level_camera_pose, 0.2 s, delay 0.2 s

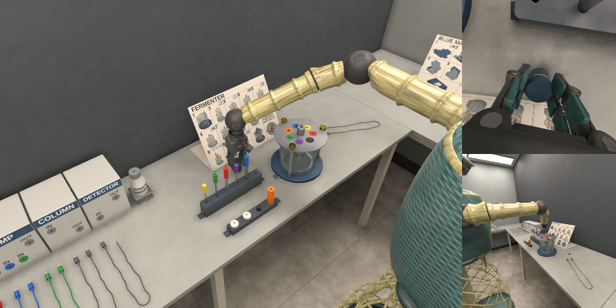R -7 1058 1086, 0 100 0, -88 0 -48, 40. Base. Camera 1112, -2 68 73, 100 3 0
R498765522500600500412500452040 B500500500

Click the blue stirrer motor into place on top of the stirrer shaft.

R498761522500600500412500452030
